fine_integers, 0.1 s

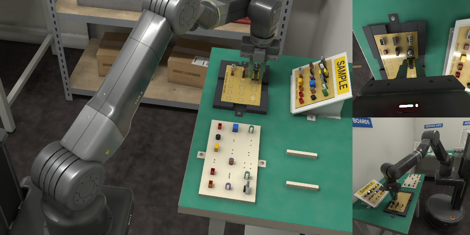R 468 559 40, 0 0 -100, 100 -4 0, 20. Base. Camera 374 -618 960, -9 72 -69, 99 14 1
46752,55888,4019,22608,21784,-19,2024,0,0,0

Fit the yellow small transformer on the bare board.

46744,55883,3061,22609,21785,-15,1430,10,1,-1
